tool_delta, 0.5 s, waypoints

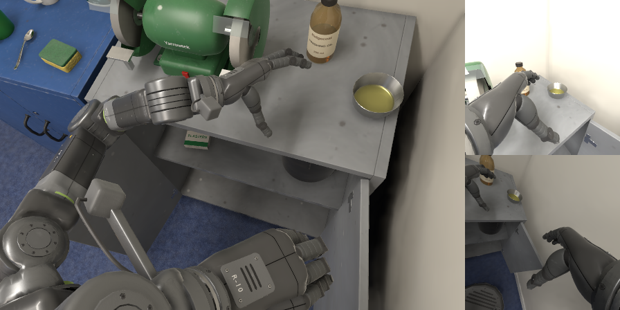R -17 400 29, 0 100 0, 90 0 43, 96, tips 15 -12 123, 21 106 124, 4 106 125, -13 107 122, -28 104 102. L 38 526 336, 70 70 -14, -52 36 -77, 96, tips 15 25 116, 21 -119 116, 4 -119 118, -13 -120 114, -28 -116 93. Camera 1081, -11 91 40, 99 13 0

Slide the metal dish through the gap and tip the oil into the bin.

R500500500500500500500 L486442612516523448500t500500500i500500500m500500500r500500500l500500500
